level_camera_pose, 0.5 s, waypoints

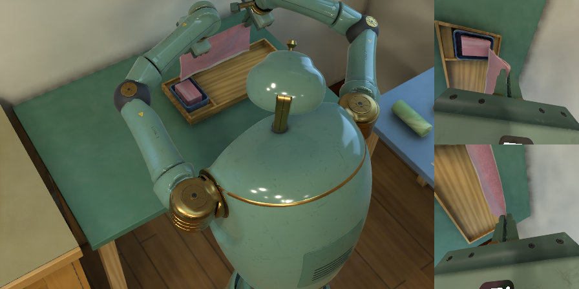R 107 1122 1350, -26 87 43, -47 -50 73, 4. L -78 1124 1230, -27 87 41, -47 -49 73, 5. Base. Camera 2169, 1 79 61, 100 -1 0
R527781588474587543453450573004 L480781558473587541453451573005 B500500500

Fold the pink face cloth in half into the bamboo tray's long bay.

R538790602470582549455442568000 L492791572469582548456443569007
